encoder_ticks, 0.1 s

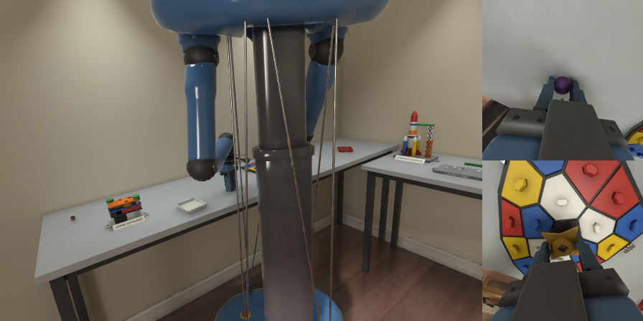R joints -11 23 83 0 -105 -64, 561 -123 67, 0 0 -100, 97 -26 0, 54. L joints -17 -23 124 0 -101 77, 281 152 15, 0 0 -100, 86 -51 0, 33. Torso joints 699. Base. Camera -838 179 445, 96 -7 -26, -10 -99 -8
1924,2304,2989,2048,852,1321,54,1851,1784,3459,2049,903,2924,33,699,0,0,2048

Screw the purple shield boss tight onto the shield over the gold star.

1924,2304,2989,2048,852,1320,44,1851,1786,3487,2049,873,2924,0,699,0,0,2048
